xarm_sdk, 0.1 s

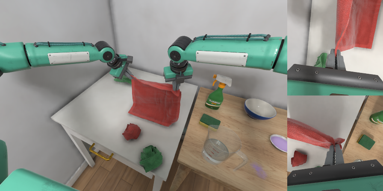R 660 26 986, 22 -5 -97, 37 -92 13, 3. L 702 271 972, 46 -34 -82, -84 15 -53, 3. Base. Head 17 42. Camera 136 26 1388, 71 22 -67, 29 -96 0
right.set_servo_cartesian([659.7, 25.8, 985.5, 172.7, -10.6, 23.0])
right.set_gripper_position(25)
left.set_servo_cartesian([702.2, 271.4, 972.2, -147.3, -12.2, -108.0])
left.set_gripper_position(21)
base.move(0.0, 0.0, 0.0)
head.move(16.9, 41.9)

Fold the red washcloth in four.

right.set_servo_cartesian([645.7, 28.5, 1000.6, 174.2, -10.6, 16.2])
right.set_gripper_position(29)
left.set_servo_cartesian([688.1, 274.2, 988.0, -147.4, -12.2, -108.1])
left.set_gripper_position(5)
head.move(16.8, 41.9)
